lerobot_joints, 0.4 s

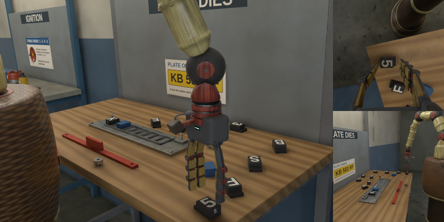R joints 28 31 41 86 0 22 -39, 508 -247 61, -1 1 -100, -19 98 1, 70. Torso joints 415. Base. Camera 188 -857 440, 34 90 -27, 93 -37 -6
{"j1.pos": 27.5, "j2.pos": 31.0, "j3.pos": 40.7, "j4.pos": 86.2, "j5.pos": 0.4, "j6.pos": 22.3, "j7.pos": -38.6, "grip.pos": 53, "t1.pos": 414.8, "forward.pos": 0.0, "left.pos": 0.0, "turn_left.pos": 0.0}

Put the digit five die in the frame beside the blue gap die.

{"j1.pos": 27.4, "j2.pos": 31.4, "j3.pos": 40.8, "j4.pos": 86.0, "j5.pos": 0.5, "j6.pos": 22.1, "j7.pos": -38.5, "grip.pos": 53, "t1.pos": 414.8, "forward.pos": 0.0, "left.pos": 0.0, "turn_left.pos": 0.0}
